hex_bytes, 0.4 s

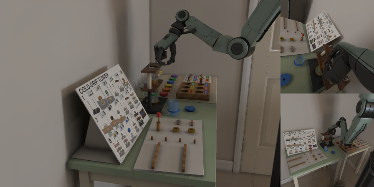R 125 299 1416, -1 100 -1, -85 -1 -53, 6, tips 22 38 129, 24 71 131, 8 54 77, -13 51 69. Base. Camera 529, 0 30 95, 100 1 0

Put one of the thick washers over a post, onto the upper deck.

3F178D7287FF7F6ACCFFF8008008008008008008008007F480080C7F4800800800
